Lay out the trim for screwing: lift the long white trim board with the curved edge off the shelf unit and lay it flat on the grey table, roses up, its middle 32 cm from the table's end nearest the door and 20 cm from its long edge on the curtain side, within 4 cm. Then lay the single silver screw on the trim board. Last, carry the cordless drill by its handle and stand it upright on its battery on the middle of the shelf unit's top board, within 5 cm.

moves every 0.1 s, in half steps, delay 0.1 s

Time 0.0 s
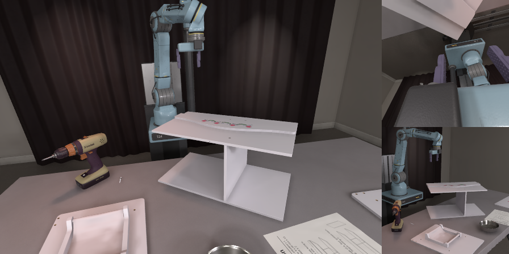C519 R507511478500600501401500487072e464456548

hold
B500505500
B500517500
B499533500
B499545500
B499550500
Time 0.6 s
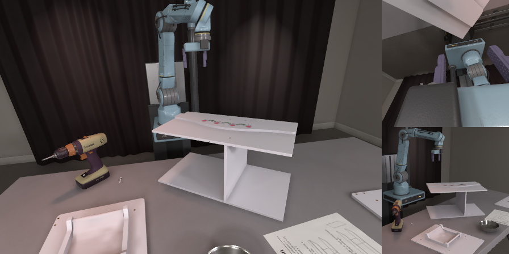C519 R516511480500600501401500487072e471456549

B499546500
B500537499
B500523499
hold
hold
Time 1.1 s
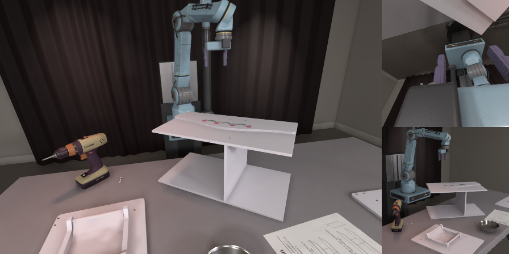C519 R536511482500600501401500487072e493456552

hold
hold
hold
hold
hold
R496512485498492502460
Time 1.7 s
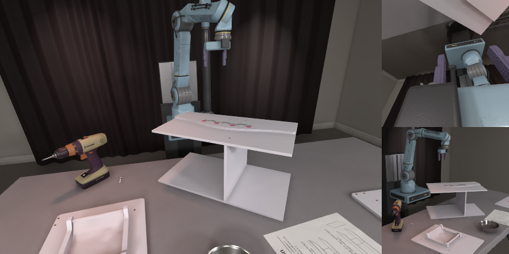C519 R535511482500600501401500487072e492456552

R493524467497482504500
R490536450497474506500
R487544439495468507500
R486546435493466509500
R486548433493464509500
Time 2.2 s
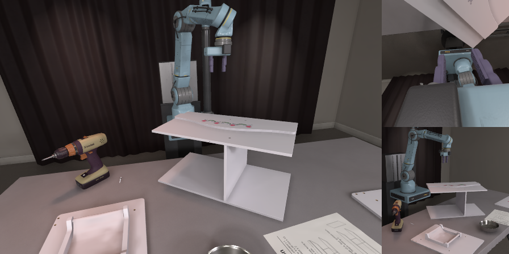C519 R533518473496600498405496469038e495457545

R486548433493464509500
R484548433493464509500
R486546435493464509500
R486548433493464509500
R488548433493464509500
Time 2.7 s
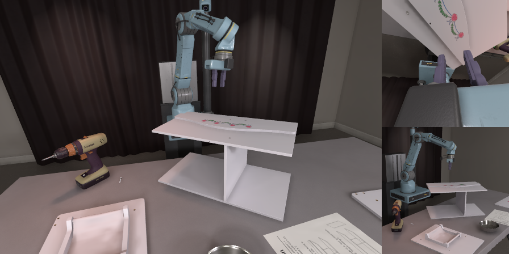C519 R529531455490599490422486439032e499462531

R486548433495464509500
R485554429495466507500
R485564427493470507500
R486572431495478505500
R489572442498488502500
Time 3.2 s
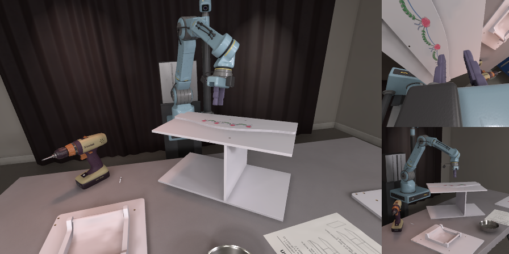C519 R525546436488597481446478419032e500469516

R493562456498494500500
R494542471
R498520488
hold
hold
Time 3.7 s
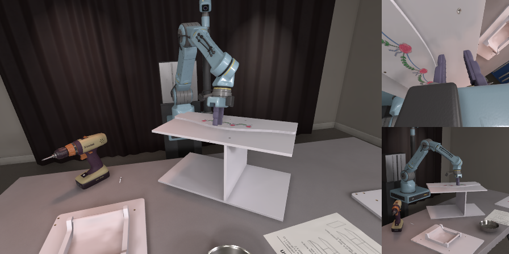C519 R523560426488597480451476416032e501476505

hold
hold
R500508500493500505500
R500516502487500508500
R503520507482500509500
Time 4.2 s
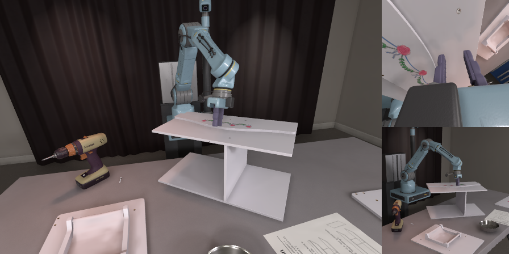C519 R523561426486596476452472417032e502476506

R504518513484502510500
R511512522491502507500
R518504529
R526500544
R535502560
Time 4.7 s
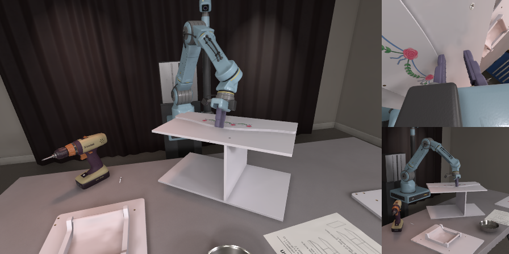C519 R525564431480592467453462420032e507474511

R540502567
R540502567
R534502556
R526498542498500500500
R513482522493500503500
